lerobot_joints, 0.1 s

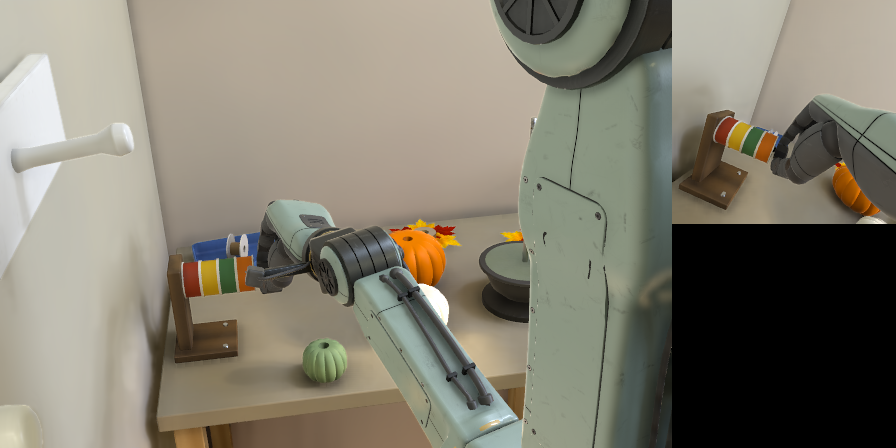R joints 7 -8 118 -4 -38 22, 627 -44 110, 60 9 -79, 76 -38 53, 11, tips 20 35 149, 21 78 150, 8 52 90, -14 48 80. Torso joints 531. Camera -188 354 613, 76 -48 -44, -55 -83 -5
{"j1.pos": 6.7, "j2.pos": -8.2, "j3.pos": 118.0, "j4.pos": -4.3, "j5.pos": -38.2, "j6.pos": 22.2, "grip.pos": 9, "thumb_x.pos": 19.6, "thumb_y.pos": 34.9, "thumb_z.pos": 148.6, "index_x.pos": 20.6, "index_y.pos": 77.5, "index_z.pos": 150.1, "middle_x.pos": 7.8, "middle_y.pos": 52.2, "middle_z.pos": 89.7, "ring_x.pos": -13.5, "ring_y.pos": 48.2, "ring_z.pos": 79.6, "t1.pos": 530.5}

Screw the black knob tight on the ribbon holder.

{"j1.pos": 6.7, "j2.pos": -8.2, "j3.pos": 118.0, "j4.pos": -4.2, "j5.pos": -38.2, "j6.pos": 22.2, "grip.pos": 0, "thumb_x.pos": 21.6, "thumb_y.pos": 57.9, "thumb_z.pos": 140.6, "index_x.pos": 24.6, "index_y.pos": 54.5, "index_z.pos": 142.1, "middle_x.pos": 7.8, "middle_y.pos": 51.2, "middle_z.pos": 85.7, "ring_x.pos": -13.5, "ring_y.pos": 48.2, "ring_z.pos": 75.6, "t1.pos": 530.5}
